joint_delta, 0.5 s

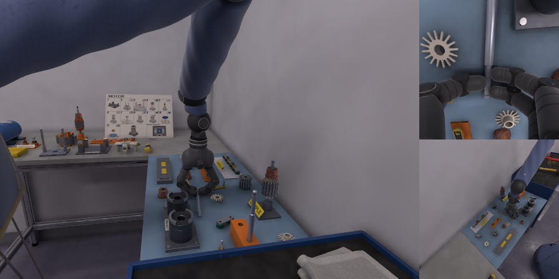R joints 118 20 -126 113 -57 14 22, 685 -44 5, 0 0 -100, -92 38 0, 4, tips 0 -16 158, 15 11 160, -15 11 159. Torso joints 596. Base. Camera 373 -699 417, 46 84 -28, 88 -47 4

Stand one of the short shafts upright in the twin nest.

R518505513503487520500496t500505498i500496498m500497499 B500500500
